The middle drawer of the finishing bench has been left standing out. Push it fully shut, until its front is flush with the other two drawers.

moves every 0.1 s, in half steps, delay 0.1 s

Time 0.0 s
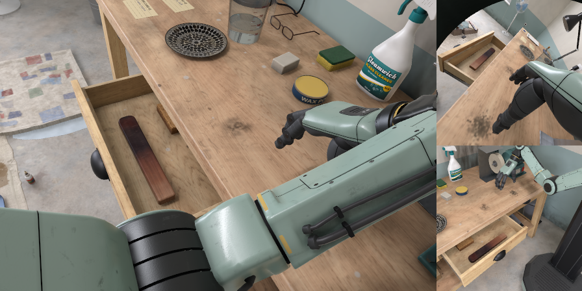C550 R549603326500600500451500587115t519487648i527625649m505626650r484626645e494574271

hold
R485506507501500494500
R463514515499498484500
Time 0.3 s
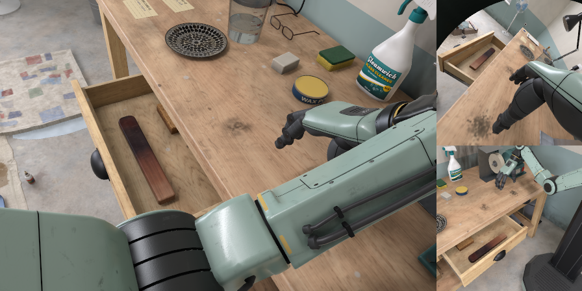C550 R548603326502600500451501587115t519487648i527625649m505626650r484626645e492575271

R438522525500498478500
R421528531500498474500
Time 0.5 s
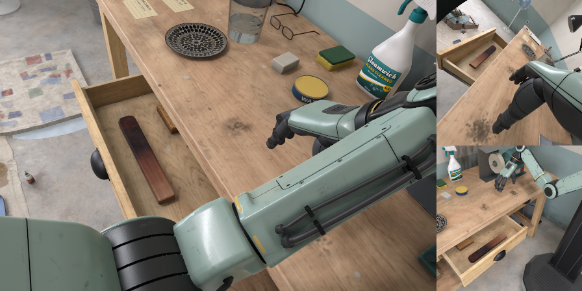C550 R544605328508600500450504587115t519487648i527625649m505626650r484626645e489578271

R409530534498498472500
R403526534498498474500
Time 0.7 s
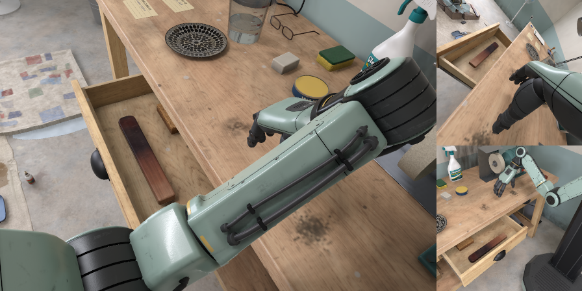C550 R535608332519598500450510586115t519487648i527625649m505626650r484626645e479585271

R399524531498498478500
R395522529498498480500
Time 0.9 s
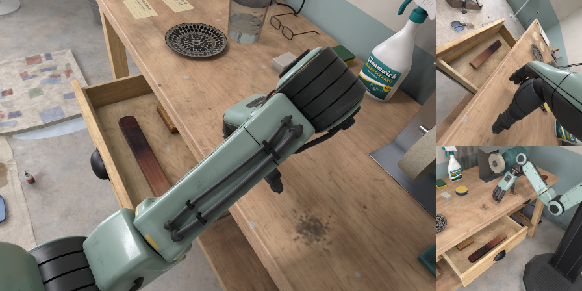C550 R524611335529596499451515586115t519487648i527625649m505626650r484626645e468591271

R395520529498498480500
R395518527498498482500
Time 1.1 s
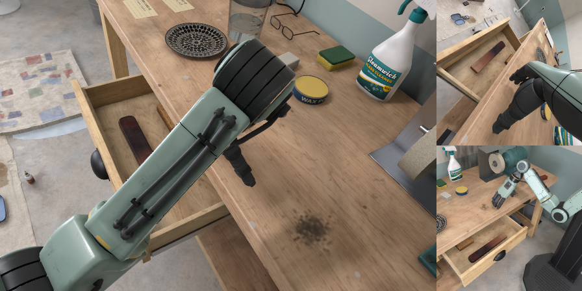C550 R510613339539592498453522585115t519487648i527625649m505626650r484626645e453597268

R395516525498496482500
R396516523499496484500
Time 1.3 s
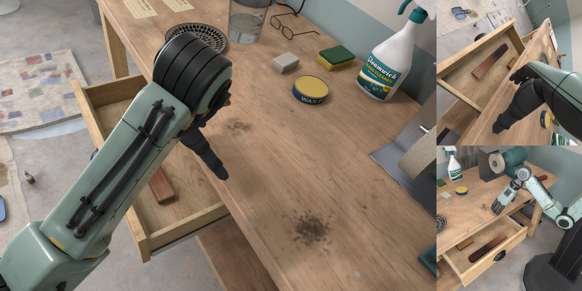C550 R499615342546589497453526584115t519487648i527625649m505626650r484626645e444600265

R396514523499496484500
R398514521499494484500
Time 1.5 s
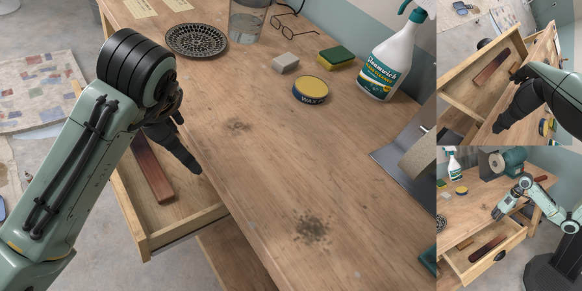C550 R490616344550587498454529584115t519487648i527625649m505626650r484626645e440601263

R400516519501494486500
R402518518501494486500
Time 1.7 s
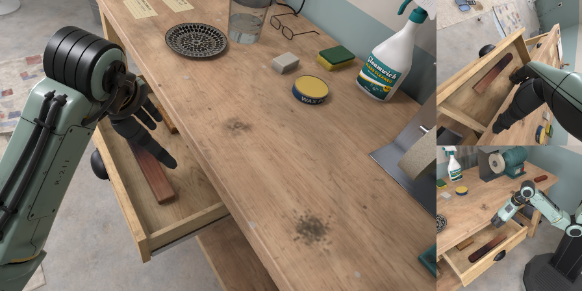C550 R479618346556583498454532583115t519487648i527625649m505626650r484626645e435602259

R404520516501492484500
R408524516501492484500
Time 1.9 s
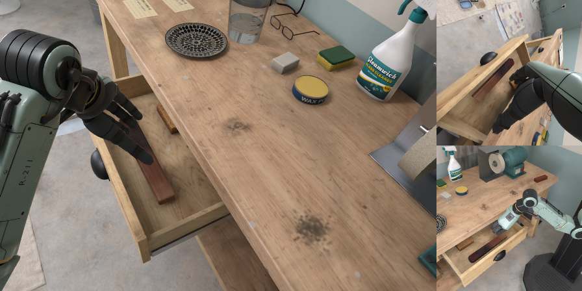C550 R468620348561579500455535582115t519487648i527625649m505626650r484626645e431603255

R410526516501492484500
R410530516501492484500
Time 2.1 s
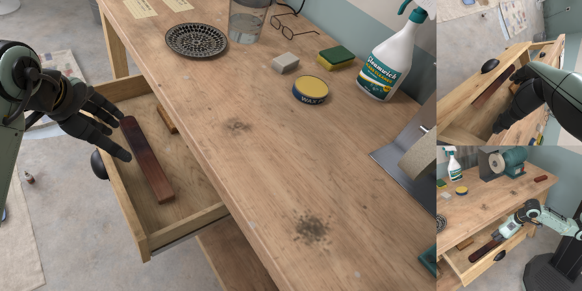C550 R458622350566575502455538581115t519487648i527625649m505626650r484626645e428603252

R410536514504492482500
R412548516504490480500
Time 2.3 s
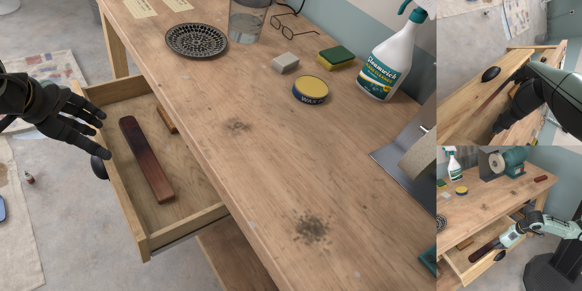C550 R448625352571570504456540580115t519487648i527625649m505626650r484626645e427603250

R416560519502490478500
R430572518500492474500
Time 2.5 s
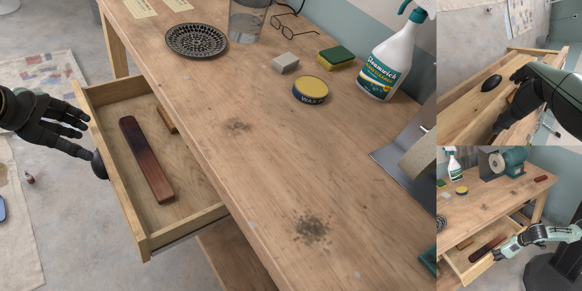C550 R438631354577563507457543579115t519487648i527625649m505626650r484626645e427603249

R448580520500496472500
R468582521500498474500
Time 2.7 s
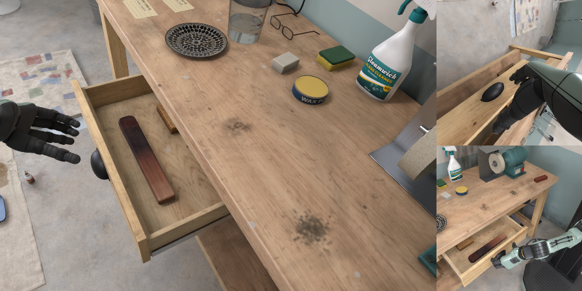C550 R431639356584554509460548578115t519487648i527625649m505626650r484626645e426603250

R494578524500502474500
R518562526504504478500
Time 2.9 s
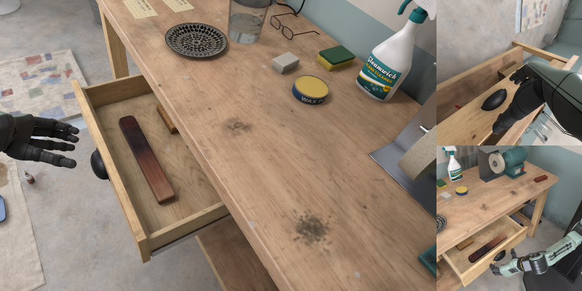C550 R429648359589545509466552578115t519487648i527625649m505626650r484626645e424603253

R536532525505504488500
R552512529506504495500
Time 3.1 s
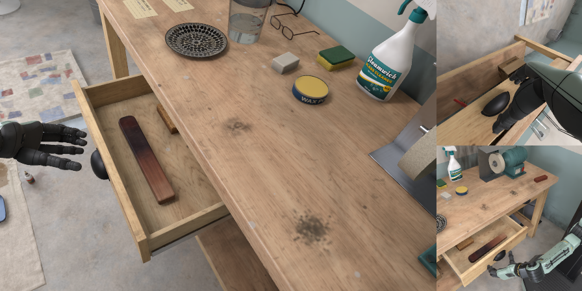C550 R432653362593537508472554580115t519487648i527625649m505626650r484626645e422602257

R569504538508506495500
R586506548508508495500
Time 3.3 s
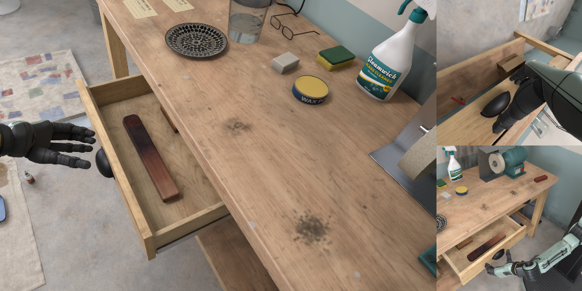C550 R439654366594534508474551582115t519487648i527625649m505626650r486626645e422602260

R594506552508508495500r496501500
R596506553509508493500
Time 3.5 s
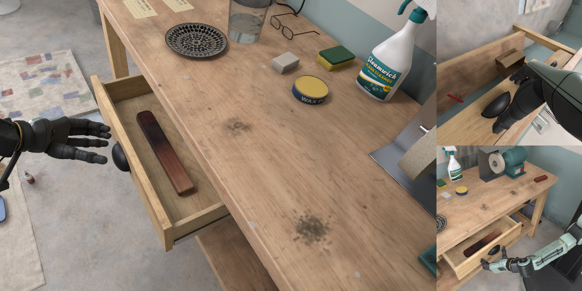C550 R448655372595532507477549584115t519487648i527625649m505626650r486626645e423602263

R594504550509508493500r496501500
R594502550507506493500
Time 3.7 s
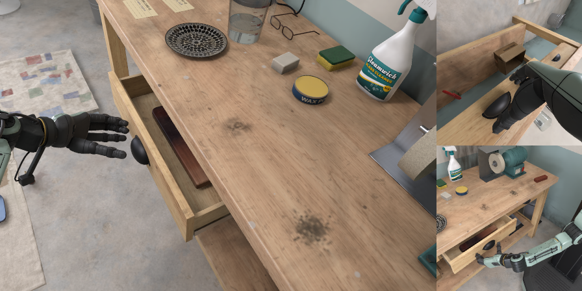C550 R456655376595529506480548585115t519487648i527625649m505626650r485627645e423601266

R592500552507504493500r496500501
R588500548505504494500
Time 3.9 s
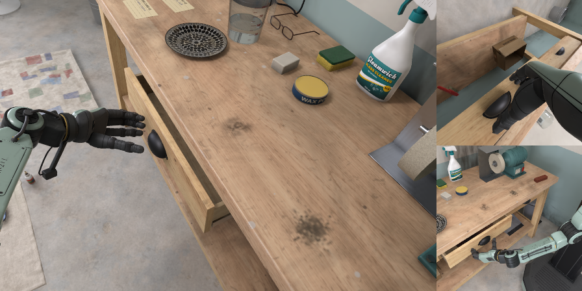C550 R466655382596526505483547587115t519487648i527625649m505626650r485628645e424600271

R577500543504504496500r496499501
R563498536
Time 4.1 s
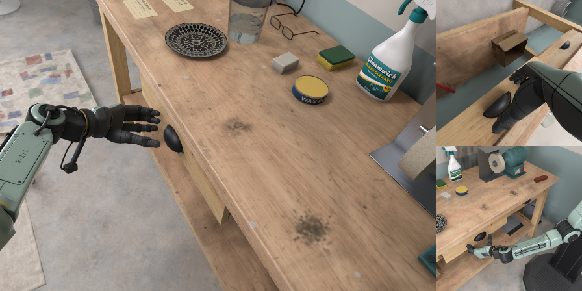C550 R475656387597524504485546587115t519487648i527625649m505626650r484628645e426598277

R546498524502502498500
R533498517r498498500
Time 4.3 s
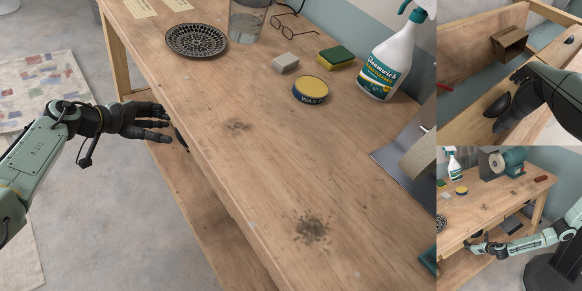C550 R481655391597523504486546588115t519487648i527625649m505626650r482627646e428596282

R525502512500500498500r501499500
R527500510r500502500
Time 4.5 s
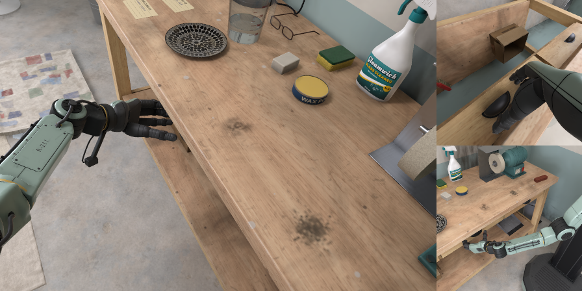C550 R483655392597522506485545588115t519487647i527625649m505626650r483624646e429595284

R525502508r499504500
R524502504r497505500
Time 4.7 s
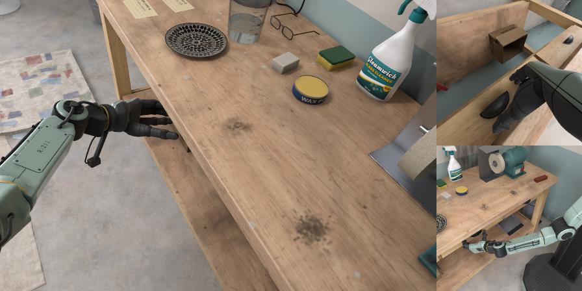C550 R483655393597522508483545588115t519487647i527625649m505626650r486622646e429595284

R524500502r496506499
R524500502r495506500
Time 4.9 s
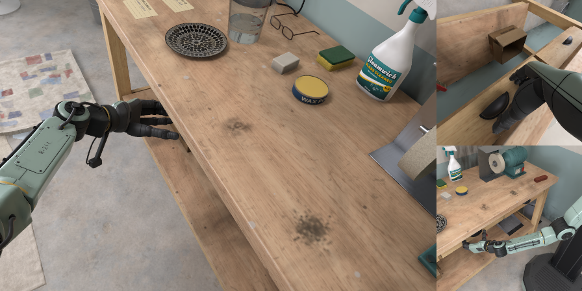C550 R483655393597522509482545587115t519487647i527625649m505626650r487625645e430596283

R514500497r495505500
R489500485r494504500
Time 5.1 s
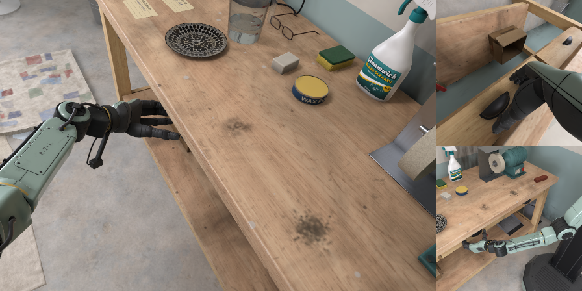C550 R484655393597522509482545587115t519487647i527625649m505626650r487626645e430596283

R460500472r494502500
R427500460r498499500
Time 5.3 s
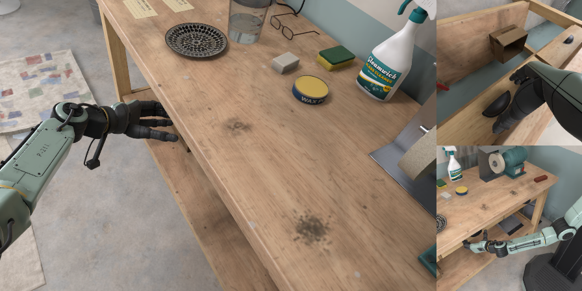C550 R482655391597522506484545588115t519487647i527625649m505626650r483629645e429596282

R410498452r501497500
R410500450r502497500
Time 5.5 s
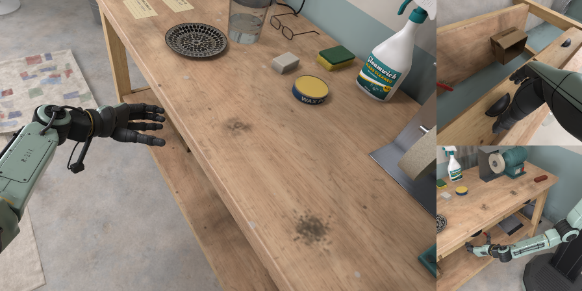C550 R473655386597522505485545588115t519487648i527625649m505626650r481629645e427598278

R425502457
R446502469
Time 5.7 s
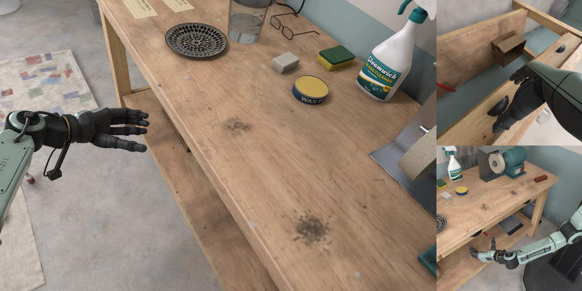C550 R463655380597522505486545588115t519487648i527625649m505626650r483626645e424599273

R466502479
R483500488
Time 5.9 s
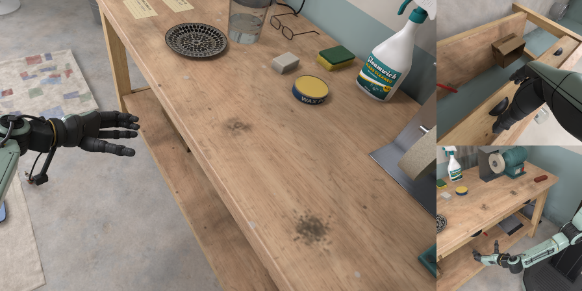C550 R458655378597522504486545588115t519487648i527625649m505626650r483626645e423600270

R496500496
hold
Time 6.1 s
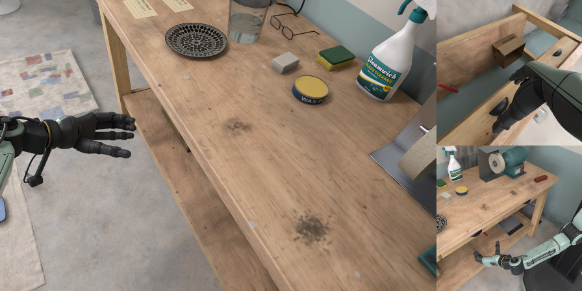C550 R457655377597522504486545588115t519487648i527625649m505626650r483626645e422600269

hold
hold
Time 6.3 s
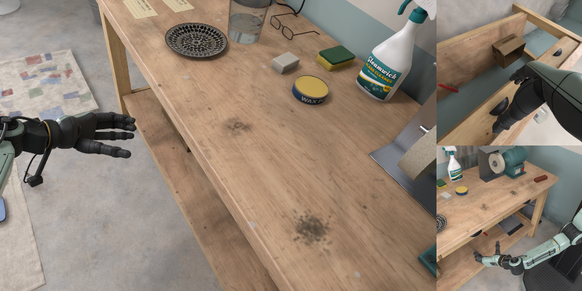C550 R457655377597522504486545588115t519487648i527625649m505626650r483626645e422600269

hold
hold
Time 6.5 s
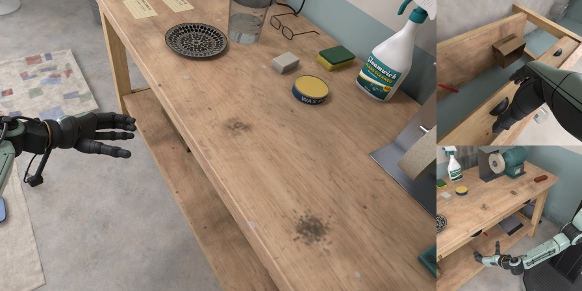C550 R457655377597522504486545588115t519487648i527625649m505626650r483626645e422600269

hold
hold
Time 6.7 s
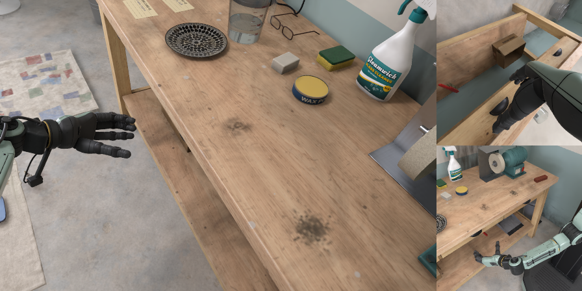C550 R457655377597522504486545588115t519487648i527625649m505626650r483626645e422600269

hold
hold
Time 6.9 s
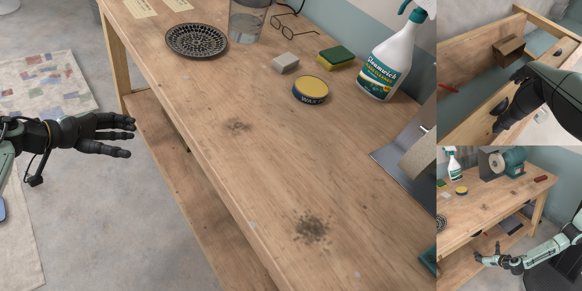C550 R457655377597522504486545588115t519487648i527625649m505626650r483626645e422600269

hold
hold
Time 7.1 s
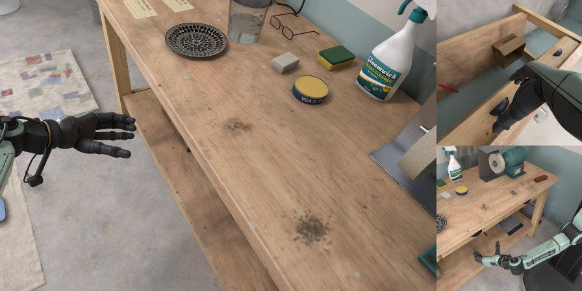C550 R457655377597522504486545588115t519487648i527625649m505626650r483626645e422600269

hold
hold
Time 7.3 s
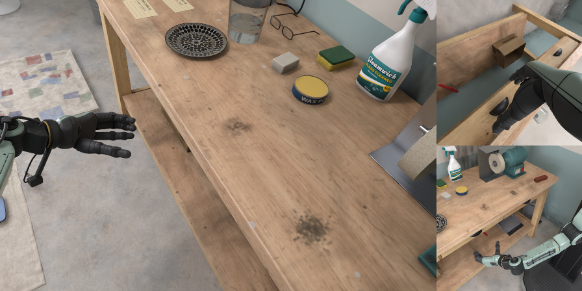C550 R457655377597522504486545588115t519487648i527625649m505626650r483626645e422600269

done
